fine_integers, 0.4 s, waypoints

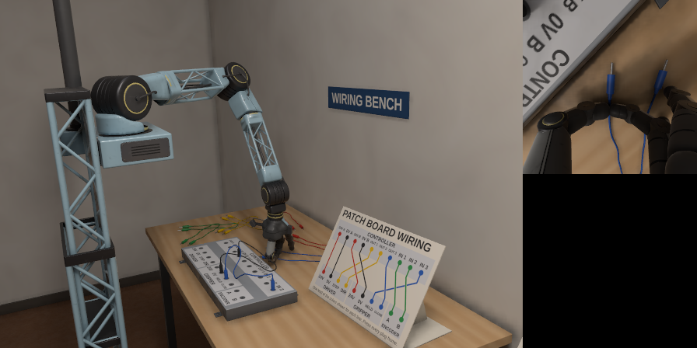R 567 39 10, 4 15 -99, 74 66 13, 0, tips 0 -11 158, 30 98 175, 0 8 161, -30 100 174. Base. Camera -149 -1488 765, 39 89 -24, 91 -41 -5
56732,3869,976,-12541,-28395,-2418,0,0,-1139,15844,3034,9799,17462,0,785,16098,-3034,9977,17438,0,0,0

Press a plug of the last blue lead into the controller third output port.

56785,3881,935,-12538,-28404,-2402,1650,0,-2013,15764,3034,12097,15970,0,1930,16016,-3034,12269,15843,-2,1,1
